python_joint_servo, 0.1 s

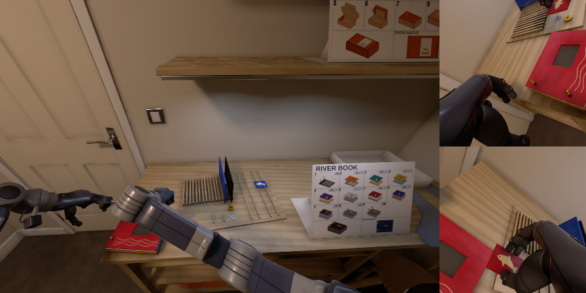R joints -38 52 -27 67 -12 -99 62, 481 172 137, -1 -1 -100, 99 -12 -1, 29, tips 15 26 124, 24 69 125, 6 72 125, -10 43 56, -22 42 51. L joints 73 64 -66 67 88 -79 -59, 505 438 117, 0 0 -100, -72 70 -1, 63, tips 15 -8 125, 23 -86 126, 6 -86 125, -10 -40 66, -22 -39 60. Torso joints 606. Base. Camera 121 -7 665, 82 -9 -57, -11 -99 0
right.servo_j([-0.671, 0.907, -0.471, 1.169, -0.216, -1.733, 1.077])
right.gripper.move(0.029)
right.move_thumb(0.015, 0.026, 0.124)
right.move_index(0.024, 0.069, 0.125)
right.move_middle(0.006, 0.072, 0.125)
right.move_ring(-0.010, 0.043, 0.056)
right.move_little(-0.022, 0.042, 0.051)
left.servo_j([1.268, 1.113, -1.152, 1.162, 1.535, -1.385, -1.035])
left.gripper.move(0.063)
left.move_thumb(0.015, -0.008, 0.125)
left.move_index(0.023, -0.086, 0.126)
left.move_middle(0.006, -0.086, 0.125)
left.move_ring(-0.010, -0.040, 0.066)
left.move_little(-0.022, -0.039, 0.060)
torso.move(0.606)
base.move(0.000, 0.000, 0.000)

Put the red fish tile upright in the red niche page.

right.servo_j([-0.775, 0.955, -0.470, 0.950, -0.230, -1.617, 1.204])
right.gripper.move(0.015)
right.move_thumb(0.016, 0.033, 0.123)
right.move_index(0.023, 0.066, 0.124)
right.move_middle(0.006, 0.069, 0.124)
right.move_ring(-0.010, 0.044, 0.056)
right.move_little(-0.021, 0.041, 0.052)
left.move_ring(-0.010, -0.041, 0.066)
